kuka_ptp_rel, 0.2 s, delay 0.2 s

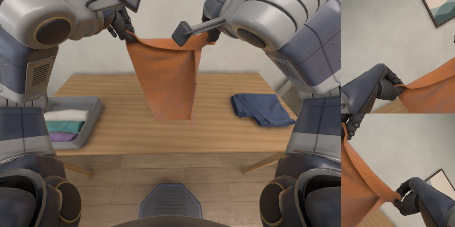R joints 31 105 -46 112 45 -106 46, 488 -113 1301, 60 -17 -78, 80 19 57, 1, tips 14 43 122, 22 59 125, 5 59 125, -13 54 122, -28 56 109. L joints 34 99 -38 114 48 -103 60, 486 115 1307, 58 -14 -80, -81 -4 -58, 0, tips 16 -39 125, 22 -50 126, 4 -51 127, -13 -47 122, -27 -49 109. Torso joints 570. Base. Head 0 52. Camera 109 0 1425, 62 0 -79, 0 -100 0

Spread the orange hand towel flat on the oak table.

R: GRIP(0.0)
